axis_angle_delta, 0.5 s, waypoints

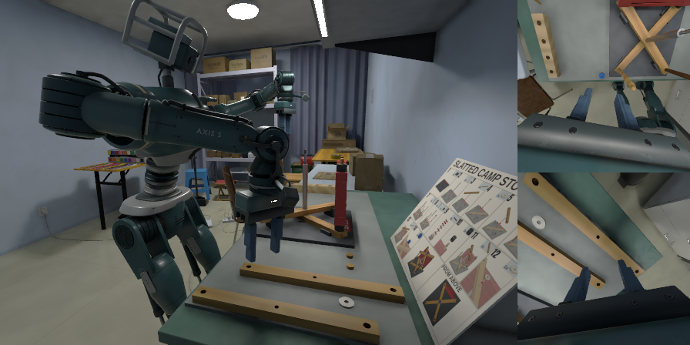R 468 -335 130, -6 -3 -100, -57 -82 6, 50. L 381 279 337, 0 0 -100, -24 -97 0, 41. Base. Camera 607 -764 375, -31 93 -19, 95 31 -3

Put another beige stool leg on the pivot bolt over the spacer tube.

right position: 3.3 -2.0 -8.4; rotation: 0.07 -0.06 1.00 35.3
left position: 0.0 0.0 0.0
base: 0.0 0.0 0.0
